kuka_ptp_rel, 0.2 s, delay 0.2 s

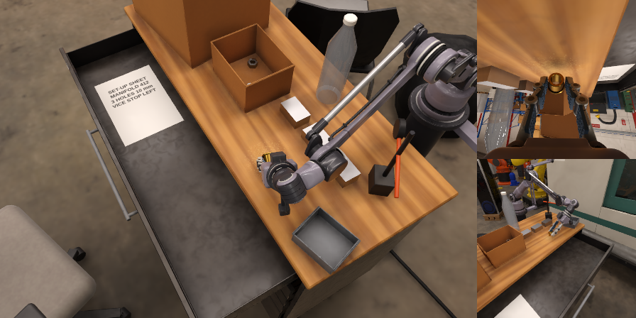R joints -10 54 117 -41 110 111, 543 -56 923, -24 -66 -71, 94 -34 0, 33. Camera 858 364 1780, -24 -46 -85, -88 47 0

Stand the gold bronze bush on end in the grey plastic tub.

PTP_REL {A1 -0.01, A2 -0.12, A3 -0.22, A4 0.00, A5 0.00, A6 0.01}
GRIP(30.2)
